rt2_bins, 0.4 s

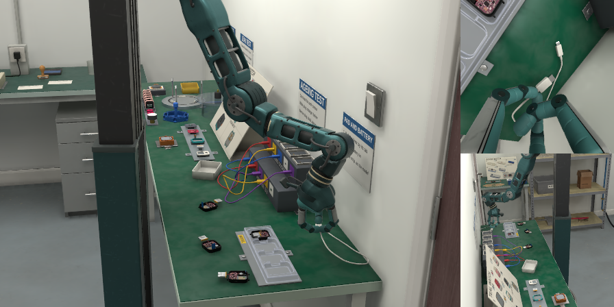R 407 -173 56, 18 28 -94, 91 32 27, 7, tips 0 -8 146, -18 -11 98, -5 3 148. Base. Camera 160 -1555 775, 1 94 -35, 100 -1 1

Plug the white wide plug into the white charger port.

0 126 133 136 131 108 147 249 128 128 128 128 128 128 128 128 128 128 128 128
